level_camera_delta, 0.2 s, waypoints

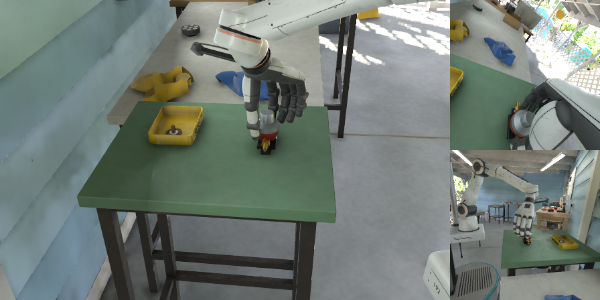R 75 541 957, 1 100 -1, 54 0 84, 73, tips 21 19 177, 30 113 178, 5 114 179, -18 114 173, -39 116 155. Camera 1458, -2 54 84, 100 4 0

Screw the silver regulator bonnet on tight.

R501499497499392502501t500501500i500499500m500500500r500500500l501499500
